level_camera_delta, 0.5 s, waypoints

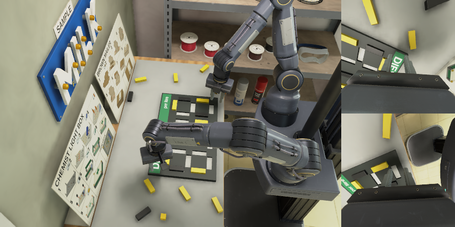R 217 1054 959, -1 100 0, 92 1 -39, 32. L -45 1054 604, 0 100 0, -97 0 -24, 32. Base. Camera 2008, 0 77 64, 100 -1 0

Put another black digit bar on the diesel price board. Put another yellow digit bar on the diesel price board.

R525510605500522499500 L472515451500471500500 B500500500
